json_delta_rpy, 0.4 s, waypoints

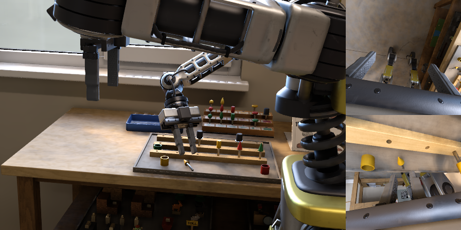R 280 -323 57, -34 55 -76, -85 -52 0, 26. L 399 64 314, 0 0 -100, 0 -100 0, 110. Base. Camera 148 847 502, 14 -95 -28, -99 -16 4

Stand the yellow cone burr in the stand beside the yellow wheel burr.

{"right": {"position": {"x": -1.2, "y": 1.1, "z": -32.4}, "rotation": {"roll": 0.0, "pitch": 0.0, "yaw": 0.5}}, "base": {"forward": 0.1, "left": 0.0, "turn_left": 0.0}}
